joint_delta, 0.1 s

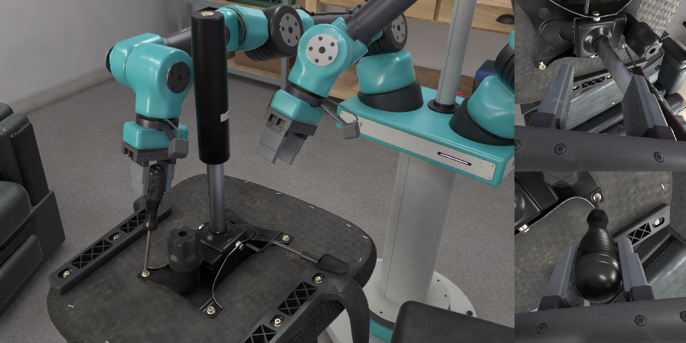R joints -4 74 18 162 -74 -77, 895 -111 967, 28 5 -96, 95 -15 27, 33. L joints -23 42 101 -56 24 -20, 720 16 1000, 47 -13 -87, 88 8 47, 49. Camera 1319 519 1450, -63 -57 -53, -67 74 0

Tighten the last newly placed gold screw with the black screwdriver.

R501502499497499759467
